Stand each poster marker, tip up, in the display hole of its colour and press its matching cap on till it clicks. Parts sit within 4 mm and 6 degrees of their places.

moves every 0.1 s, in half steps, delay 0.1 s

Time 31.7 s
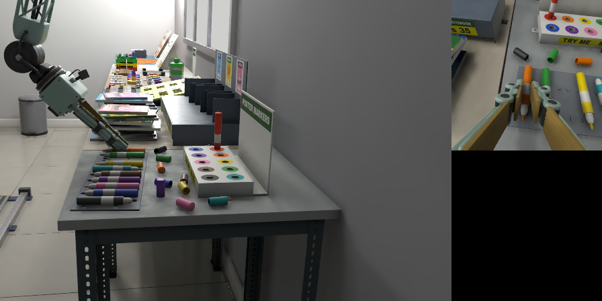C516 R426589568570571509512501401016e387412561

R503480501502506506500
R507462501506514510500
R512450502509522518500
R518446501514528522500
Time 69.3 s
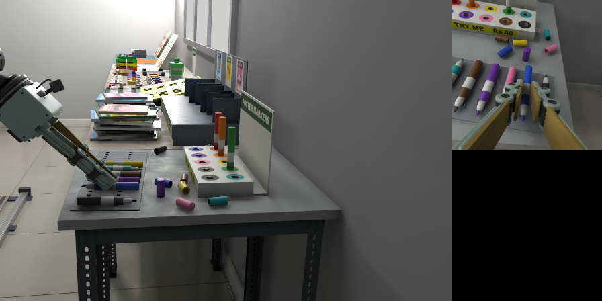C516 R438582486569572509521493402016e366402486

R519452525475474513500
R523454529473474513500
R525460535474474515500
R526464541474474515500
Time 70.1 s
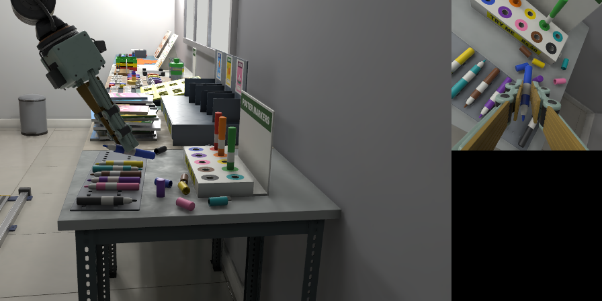C516 R448566500550587504559469425016e363383513

R532484552473474513500
R531486554473474513500
R532488556473474513500
R534490557472474511500
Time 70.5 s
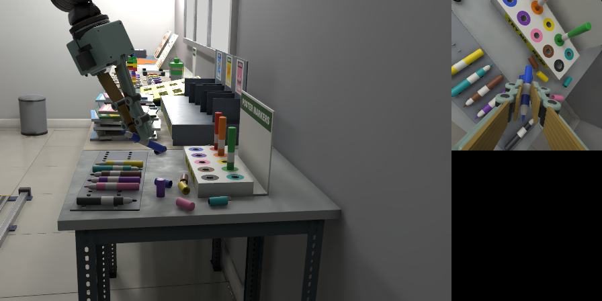C516 R454563511541591495575463445016e365382528

R536490555472474511500
R532494556472474511500
R538490556472472510500
R534498557471474508500
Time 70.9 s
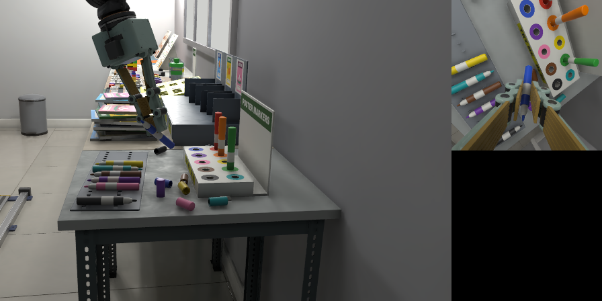C516 R460562523534593485587462469016e369384543

R531500559471474508500
R531500559471472508500
R529502559471472508500
R526506558471474508500
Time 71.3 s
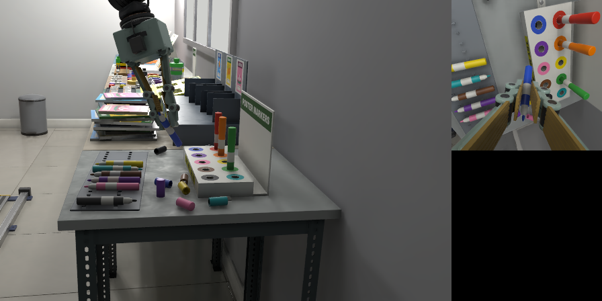C516 R466562535532590472593465495016e373389558

R526506557471474508500
R525508555471474508500
R524506553471474508500
R521506550473474507500
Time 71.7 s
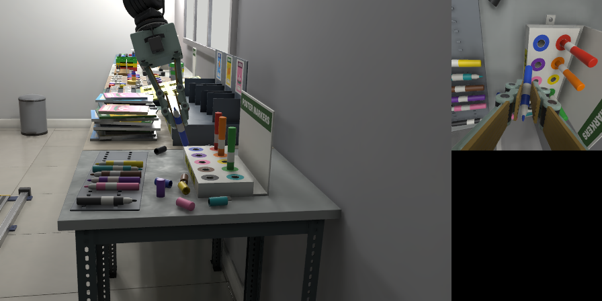C516 R471563546533586462594472516016e375394569

R520508548471472508500
R518510544471472508500
R516512543471474508500
R513510538473474507500
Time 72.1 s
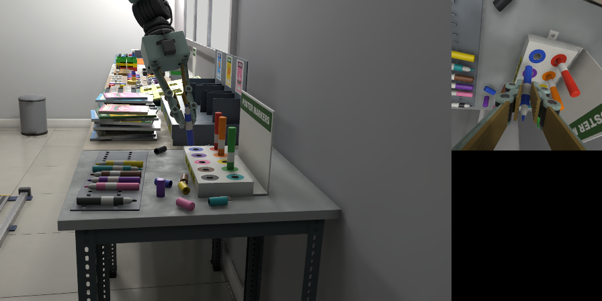C516 R476565557536579450590486542016e379403585

R514512533474476506500
R511510528480482504500
R508510520486488504500
R504506514492492501500
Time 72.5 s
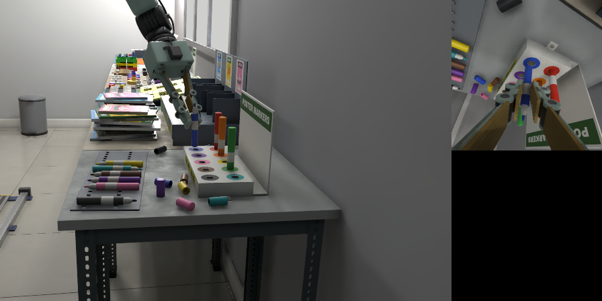C516 R478567563540572443583498556016e380410593

R502502506
R500500500500498500500
hold
R500500500
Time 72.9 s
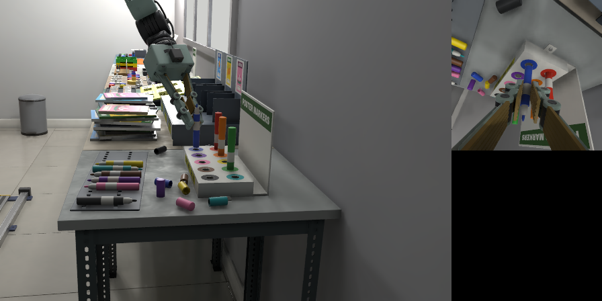C516 R479568565542571443581500559016e380410593

R500502500
R500504500
R499506498
R500508500
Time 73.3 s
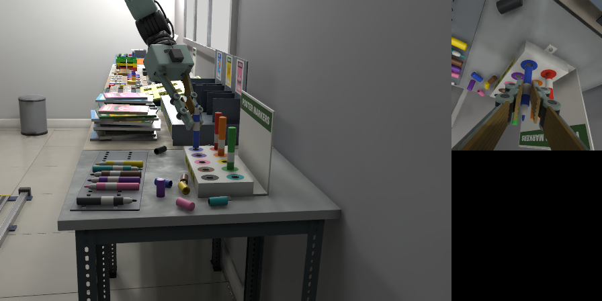C516 R479568565542571443581500559016e380410593

R500512500
R500512500
R500512500
R500512500
